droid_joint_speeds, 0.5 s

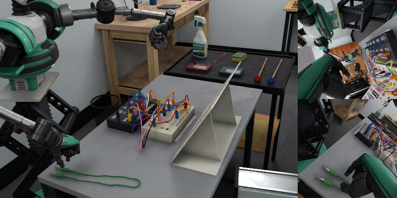R joints 53 112 -93 120 133 -43 -95, 213 -379 870, -7 1 -100, 33 95 -1, 9, tips 15 30 125, 15 63 125, 6 44 74, -10 40 66, -22 40 60. L joints 95 30 -120 30 0 110 -6, 562 202 1074, 26 -86 -43, 95 30 -1, 8, tips 15 -30 124, 15 -63 125, 6 -43 74, -10 -40 66, -22 -39 59. Torso joints 314. Base. Camera 580 -1249 1550, -6 89 -46, 100 3 -7

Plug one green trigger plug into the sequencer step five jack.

[-0.05, -0.14, -0.22, 0.03, -0.01, 0.26, -0.16, 0.91, 0.000, 0.000, 0.000, 0.000, 0.000, 0.000, 0.000, 0.000, 0.000, 0.000, 0.000, 0.000, 0.000, 0.000, 0.000, 0.00, 0.00, 0.00, 0.00, 0.00, 0.00, 0.00, 0.91, 0.000, 0.000, 0.000, 0.000, 0.000, 0.000, 0.000, 0.000, 0.000, 0.000, 0.000, 0.000, 0.000, 0.000, 0.000, 0.000, 0.000, 0.000, 0.000]
